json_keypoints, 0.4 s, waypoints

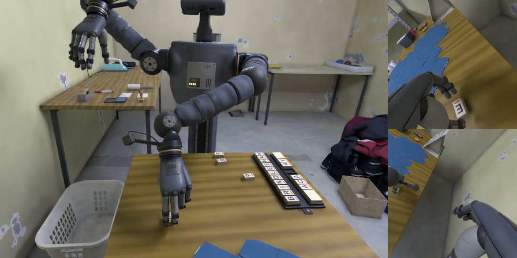R 478 -274 367, 0 0 -100, 100 0 0, 96, tips 15 -12 123, 21 106 124, 4 106 125, -13 107 122, -28 104 102. L 696 -9 35, 0 0 -100, -93 -37 0, 48, tips 15 -15 125, 24 -78 126, 6 -77 126, -10 -40 66, -21 -39 59. Base. Camera 1180 111 465, -92 -12 -38, -14 99 3
{"right": {"points": [477.8, -274.1, 486.5, 419.9, -274.0, 366.5, 535.9, -273.9, 366.5], "thumb": [15.0, -12.0, 123.1], "index": [21.1, 105.6, 124.2], "middle": [4.0, 106.3, 125.3], "ring": [-12.5, 106.7, 121.6], "little": [-28.1, 104.4, 102.2]}, "left": {"points": [696.4, -9.2, 155.5, 664.7, -21.5, 35.5, 727.7, 3.2, 35.4], "thumb": [15.3, -14.9, 124.6], "index": [24.0, -78.0, 125.6], "middle": [6.0, -77.0, 125.7], "ring": [-9.6, -40.3, 66.1], "little": [-21.4, -39.4, 59.2]}, "base": [0.0, 0.0, 0.000]}

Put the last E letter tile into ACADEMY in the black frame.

{"right": {"points": [478.0, -273.7, 486.6, 420.0, -273.7, 366.6, 536.0, -273.7, 366.6]}, "left": {"points": [696.8, -8.4, 137.9, 672.0, -18.2, 17.9, 721.1, 1.6, 17.8], "thumb": [15.4, -21.3, 124.6], "index": [23.9, -69.0, 125.6], "middle": [6.3, -67.7, 125.7], "ring": [-9.7, -40.3, 65.4], "little": [-21.4, -39.4, 59.0]}}
